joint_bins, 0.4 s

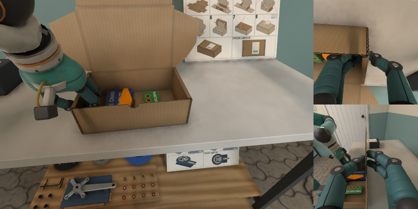R joints 68 38 -32 50 131 -79 11, 601 -88 1050, -1 98 -21, 100 1 -3, 0, tips 0 -6 145, 12 8 146, -12 8 146. L joints 65 46 -68 110 46 -83 -12, 473 120 829, 37 1 -93, -1 100 1, 3, tips 0 8 144, 12 -12 146, -12 -12 146. Torso joints 481. Base. Head -8 39. Camera 193 -12 1046, 77 -11 -63, -14 -99 0

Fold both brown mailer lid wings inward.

113 133 140 158 116 147 88 0 128 128 128 128 128 128 128 128 128 128 128 128 128 128 128 128 0 128 128 128 128 128 128 128 128 128 128 128 128 128 128 128
